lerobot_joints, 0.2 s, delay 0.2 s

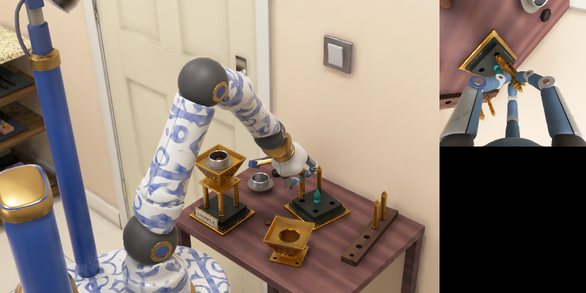R joints -7 21 19 123 -37 1 27, 527 228 123, 50 31 -81, 68 44 59, 11, tips 0 -12 145, 12 7 146, -12 6 146. Torso joints 498. Camera -175 -1080 1171, 29 79 -54, 92 -38 -5
{"j1.pos": -7.4, "j2.pos": 20.7, "j3.pos": 18.5, "j4.pos": 123.3, "j5.pos": -37.4, "j6.pos": 1.4, "j7.pos": 27.0, "grip.pos": 7, "thumb_x.pos": 0.0, "thumb_y.pos": -11.9, "thumb_z.pos": 144.7, "index_x.pos": 12.4, "index_y.pos": 6.7, "index_z.pos": 145.6, "middle_x.pos": -12.2, "middle_y.pos": 6.4, "middle_z.pos": 146.0, "t1.pos": 498.3}

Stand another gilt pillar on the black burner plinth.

{"j1.pos": -4.5, "j2.pos": 21.7, "j3.pos": 21.4, "j4.pos": 123.1, "j5.pos": -38.1, "j6.pos": 1.0, "j7.pos": 25.7, "grip.pos": 0, "thumb_x.pos": 0.0, "thumb_y.pos": -8.3, "thumb_z.pos": 142.9, "index_x.pos": 1.5, "index_y.pos": 4.2, "index_z.pos": 140.6, "middle_x.pos": -0.3, "middle_y.pos": 3.3, "middle_z.pos": 140.0, "t1.pos": 498.3}
